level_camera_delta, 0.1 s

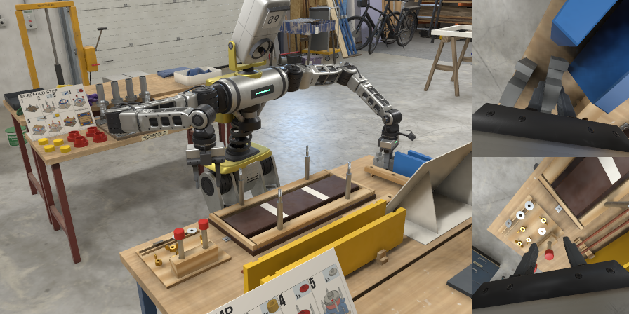R -111 573 1169, 0 100 -1, 100 0 9, 50. L 612 780 1700, 0 100 -1, -57 0 -82, 24. Base. Camera 1604, -2 39 92, 100 5 0

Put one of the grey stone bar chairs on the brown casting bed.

R500500500 L500467500500500500476 B500500500
